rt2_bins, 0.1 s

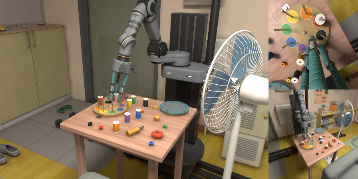R 558 -174 53, 26 -11 -96, 10 -98 14, 32. Base. Camera 1534 492 550, -81 -46 -36, -49 87 0

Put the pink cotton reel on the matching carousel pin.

0 128 128 127 128 128 128 200 128 128 128
